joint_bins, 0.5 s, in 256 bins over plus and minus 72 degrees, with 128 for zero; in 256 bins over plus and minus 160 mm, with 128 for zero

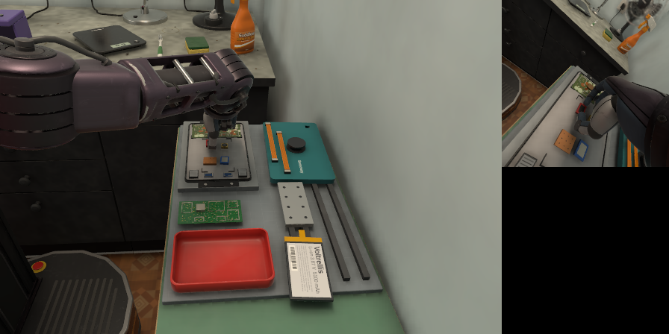R joints 87 33 -100 79 120 -58 -54, 518 -51 911, -7 -4 -100, 0 100 -4, 8, tips 15 24 92, 15 51 92, 6 38 53, -9 36 47, -18 35 43. Torso joints 653. Base. Camera 520 -646 1317, 10 78 -61, 99 -9 5

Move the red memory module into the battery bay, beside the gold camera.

127 127 128 126 128 128 127 0 128 128 128 128 128 128 128 128 128 128 128 128 128 128 128 128 128 128 128
